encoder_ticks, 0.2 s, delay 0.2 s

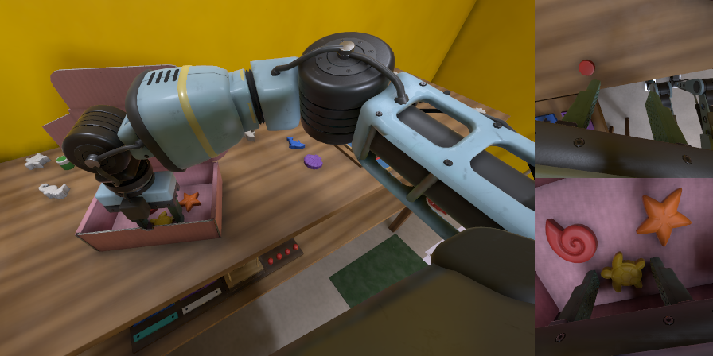R joints 132 -2 -105 75 -78 78 -87, 519 71 17, 1 0 -100, -30 -95 0, 63. L joints 148 68 -96 127 107 -98 40, 399 303 147, 1 0 -100, -32 -95 0, 56. Torso joints 309. Base. Head -24 48. Camera 216 -32 407, 61 -27 -74, -41 -91 0
3547,2026,857,2903,1155,2933,1054,63,3735,2822,954,3490,3270,937,2509,56,309,0,0,2048,1776,2594

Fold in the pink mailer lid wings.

3602,2037,904,2903,1196,2994,1044,63,3705,2694,994,3318,3270,912,2198,45,309,0,0,2048,1776,2594
